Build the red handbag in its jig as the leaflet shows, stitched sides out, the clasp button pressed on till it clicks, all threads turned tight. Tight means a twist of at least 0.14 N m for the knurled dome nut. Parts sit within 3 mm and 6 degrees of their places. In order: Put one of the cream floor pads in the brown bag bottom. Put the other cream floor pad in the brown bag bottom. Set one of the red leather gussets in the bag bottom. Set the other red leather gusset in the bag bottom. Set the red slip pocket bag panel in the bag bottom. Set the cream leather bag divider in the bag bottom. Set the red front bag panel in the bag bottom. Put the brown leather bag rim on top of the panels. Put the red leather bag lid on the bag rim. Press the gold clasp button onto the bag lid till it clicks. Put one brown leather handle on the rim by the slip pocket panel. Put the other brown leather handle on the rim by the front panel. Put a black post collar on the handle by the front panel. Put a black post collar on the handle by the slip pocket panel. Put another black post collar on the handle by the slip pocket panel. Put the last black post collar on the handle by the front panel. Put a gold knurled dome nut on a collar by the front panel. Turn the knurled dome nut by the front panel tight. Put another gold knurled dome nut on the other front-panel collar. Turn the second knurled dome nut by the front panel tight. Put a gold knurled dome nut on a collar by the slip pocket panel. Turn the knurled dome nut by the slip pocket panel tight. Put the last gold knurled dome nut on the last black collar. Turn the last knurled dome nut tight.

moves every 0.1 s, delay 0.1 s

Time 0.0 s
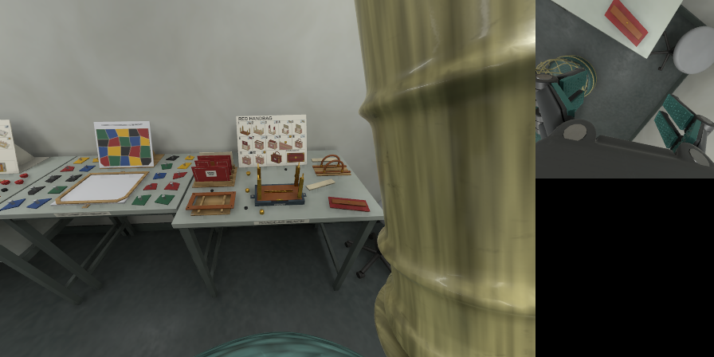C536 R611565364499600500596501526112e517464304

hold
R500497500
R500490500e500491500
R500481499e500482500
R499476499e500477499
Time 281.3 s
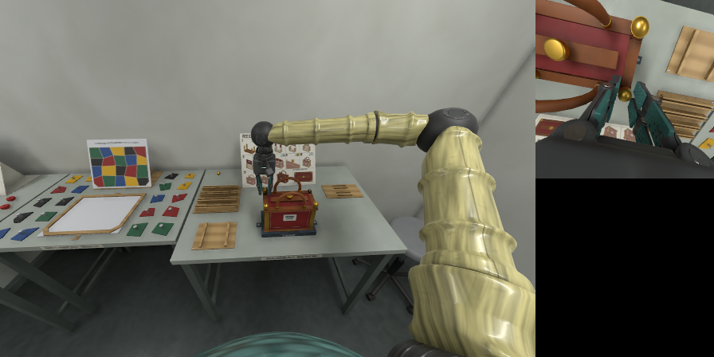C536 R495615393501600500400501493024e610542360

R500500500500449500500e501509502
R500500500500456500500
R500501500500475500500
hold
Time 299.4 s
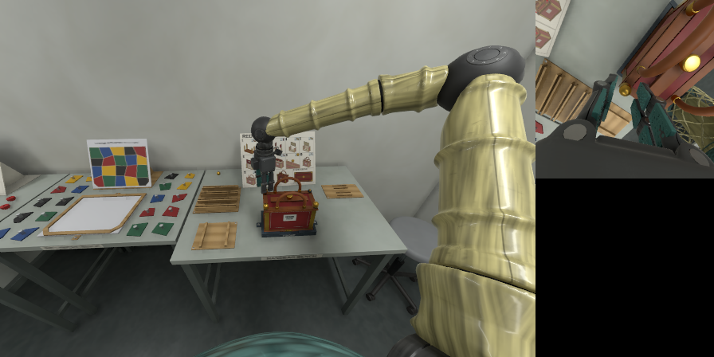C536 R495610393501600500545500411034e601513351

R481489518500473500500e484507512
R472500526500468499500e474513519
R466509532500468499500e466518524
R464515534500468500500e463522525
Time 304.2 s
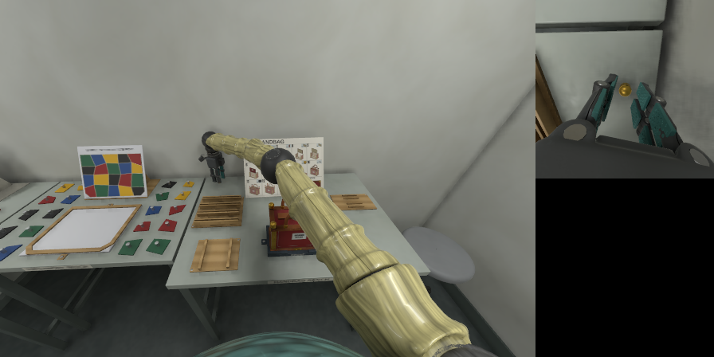C536 R427652459501600499525501597034e506577372

R500506500
hold
R500501500
hold
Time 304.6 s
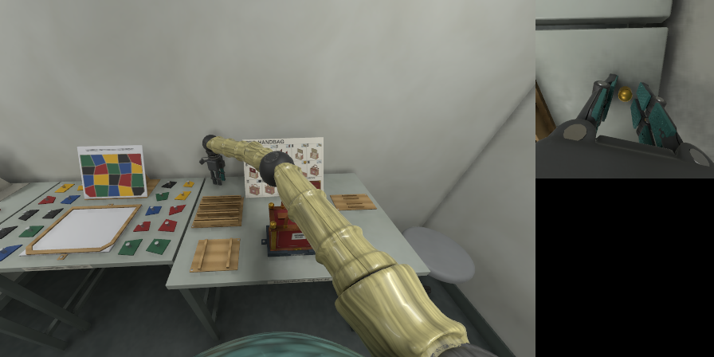C536 R427655459501600499525500597034e506578372

hold
R500499500500500500466
hold
hold
hold
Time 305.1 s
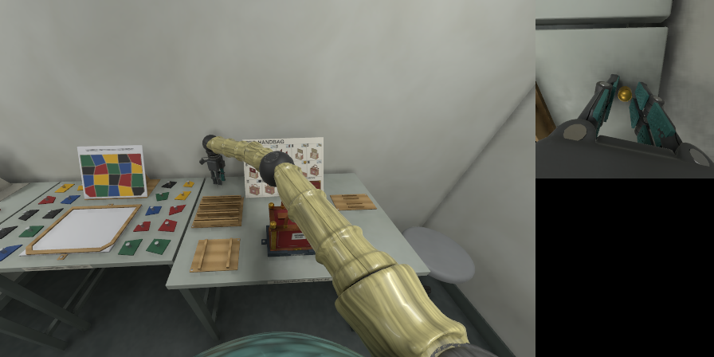C536 R427655459501600499525500597017e506578372

R500499500
R500494500500499500500
R500486499500497500500
R501474498500492500500
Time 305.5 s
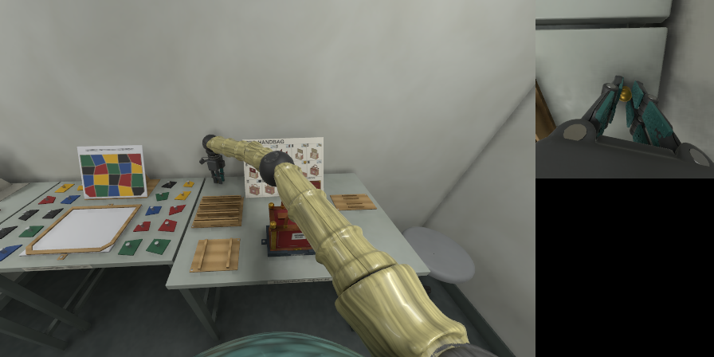C536 R427654459501600499524501597017e506577372

R504464497500486500500
R508454494500481500500e523472506
R513451490500478500500
R520452486499476500500
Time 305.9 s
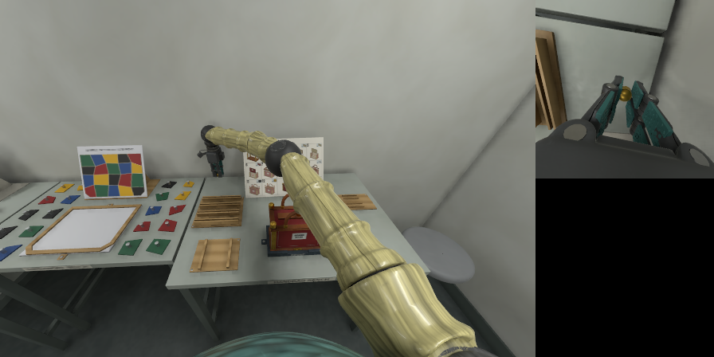C536 R429637457501600500501500600017e517563374

R525455482499475500500
R530461478499475500500e553471504
R534466475498476500500e555476502
R537472473498477500500e556479500
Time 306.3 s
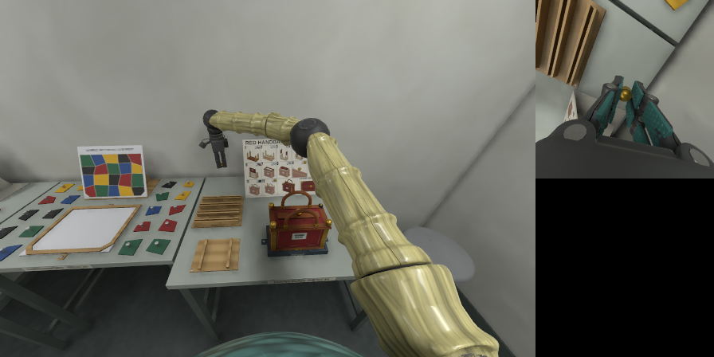C536 R439620451501600501468499595017e533552376

R539477471498478500500e556480497
R541482469499479500500e556485496
R542484469499480500500e557489493
R543486469498480499500e553493492
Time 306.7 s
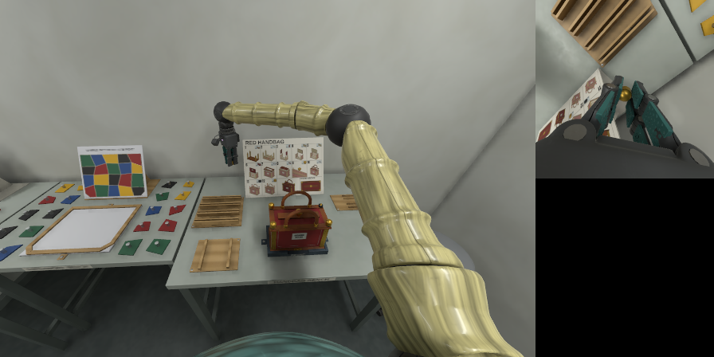C536 R456610438500600501439499579017e558543375

R543487469498480499500
R542488469499480500500
R542487469499480500500e550496486
R543487469499480499500e548499485
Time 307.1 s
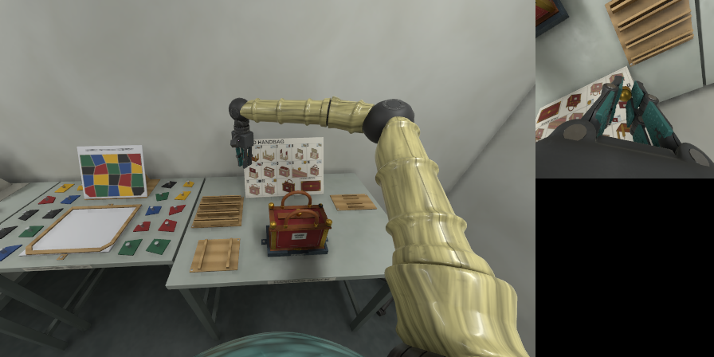C536 R474604425500600501418500558017e582539370

R543487469499480499500e546499483
R542488469498481499500e546501481
R542487469498481500500e545501479
R543487469499480500500e545503477
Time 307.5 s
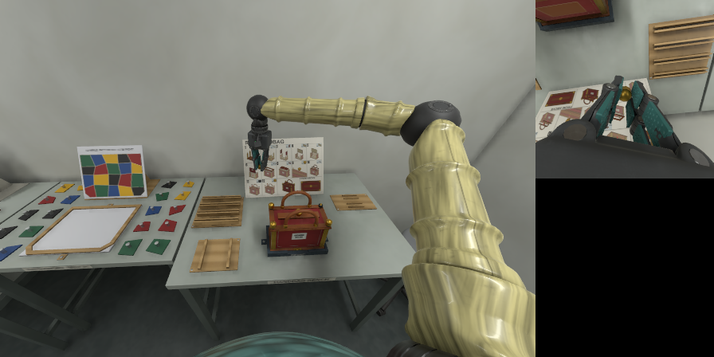C536 R493599411500600501405500531017e603539362

R543487468499480499500e544505476
R542487469499480499500e542506475
R542488469499480499500e542507473
R543489469499480499500e540509472
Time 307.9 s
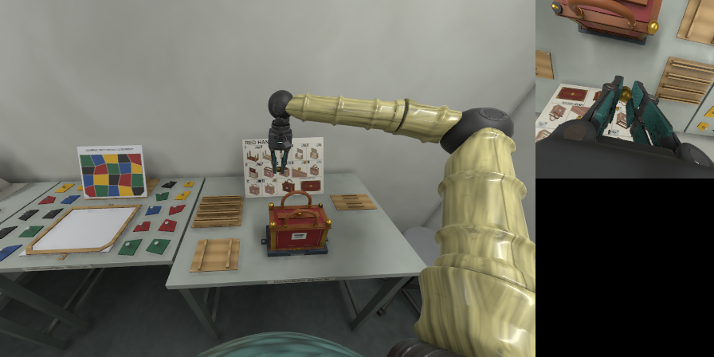C536 R514592396500600501400500497017e627541348

R543490468499479500500e540512470
R543495468499477500500e540515468
R543501469499475499500e538517467
R541510470499473499500e536522467
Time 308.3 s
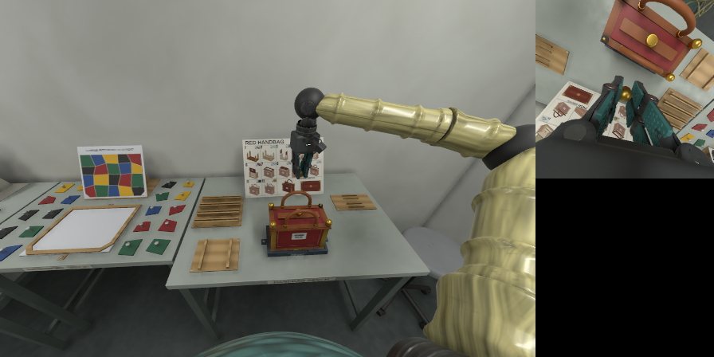C536 R530589384500600501405500469017e641546337

R537520473499472499500e532525469
R527529481499474499500e524522476
R515533489499479499500e514518486
R506525495499487499500
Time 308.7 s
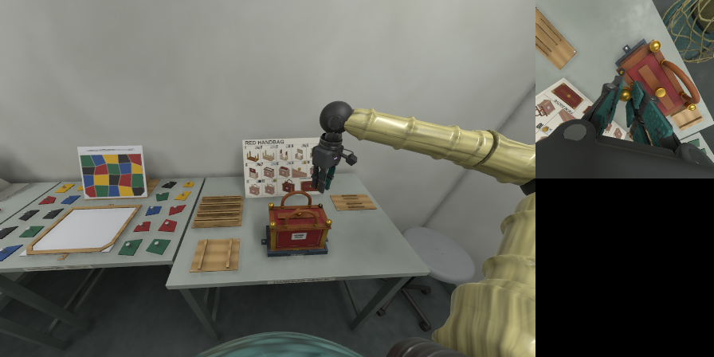C536 R546597373500600500425500434017e654556324

R501515498499493500500
hold
R500501500
hold
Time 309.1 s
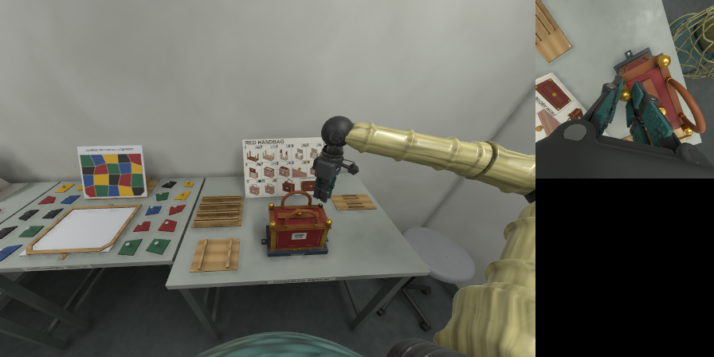C536 R547605372501600499434500425017e656559323

hold
R501506501
R502513502501500499500
R502516503
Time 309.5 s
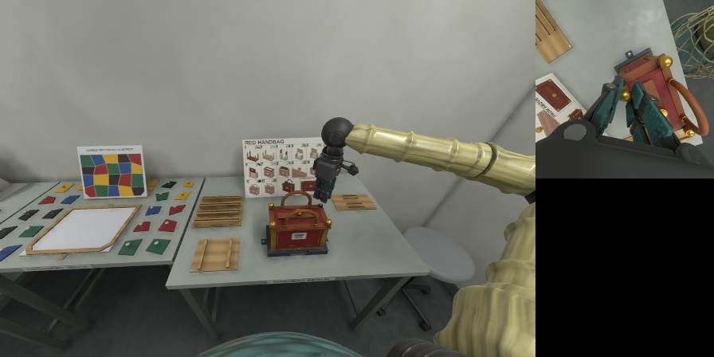C536 R548607372501600499434500425017e657559323

R501516503
R501512502
R500508500
R500505500
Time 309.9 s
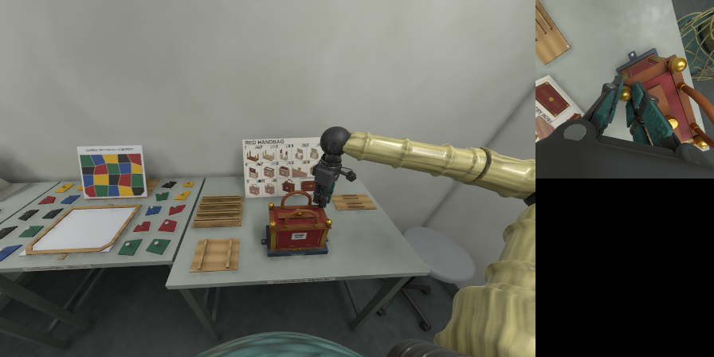C536 R549613373501600500434501425017e657561322

R499504500501504500500
R499503500501522500500
R499501499500540500500e499501501
R499501499500549500500
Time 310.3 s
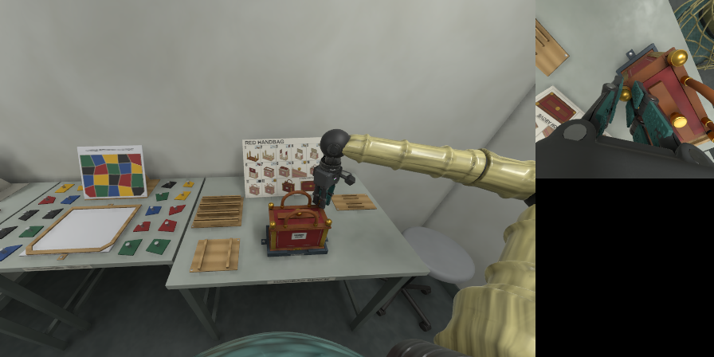C536 R549614374501600500419501442017e657561322

R499501499500551500500
R499501499500552500500e499500501
R499501499500552500500
R499501499500552500500
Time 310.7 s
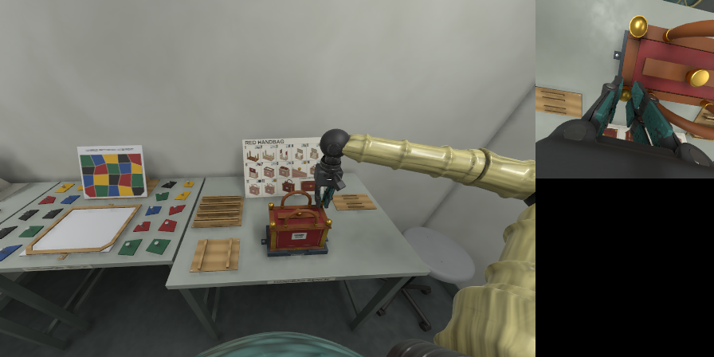C536 R549614374501600500401502514017e657561322

R499501499500552500500
R499501499500551500500e500501500
R499501499501551500500
R499501499501552500500
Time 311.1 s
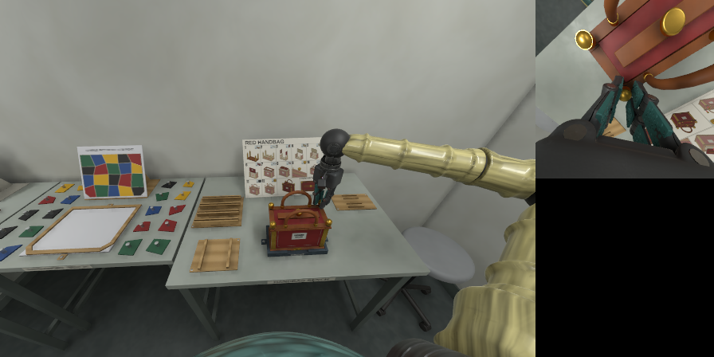C536 R549614374501600499439501579017e657560322

R499501499500552500500
R498501499500552500500e499500501
R498500499500552500500
R499500499500551500500
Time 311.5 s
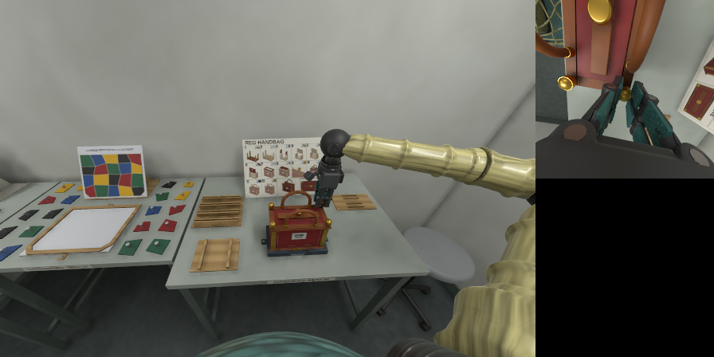C536 R549614373501600499522500597017e657560322

R499500499500551500500
R499500499500551500500e500501500
R499500499500552500500
R499500499500552500500
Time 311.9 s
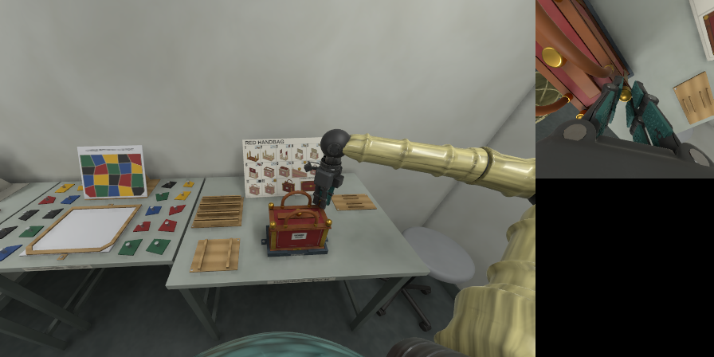C536 R549614373501600499578500562017e657559322

R498500499500551500500
R498500499501551500500e500501500
R499500499501551500500
R499500499500551500500
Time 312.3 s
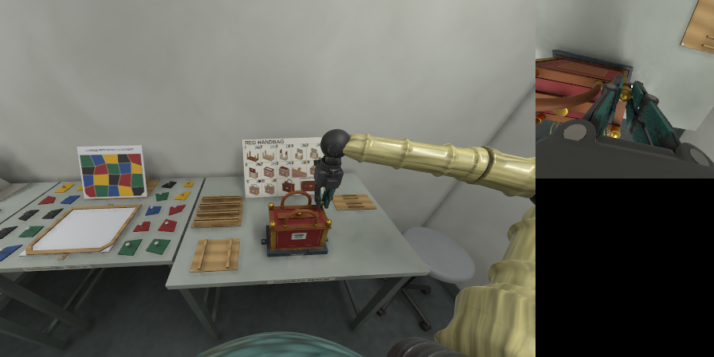C536 R549614373501600500599499489017e657558321

R499500499500551500500
R499500499500551500500e500499500
R499500499500551500500
R499500500501552500500
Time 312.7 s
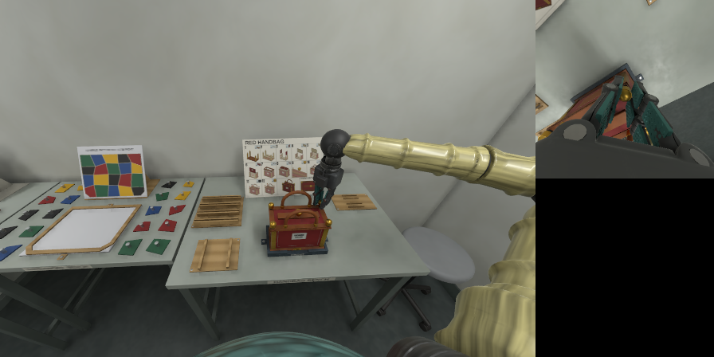C536 R549615373501600500564499423017e657558321

R499500499501552500500e500500500
R499500499501551500500
R499500500500538500500
R499500500500517500500
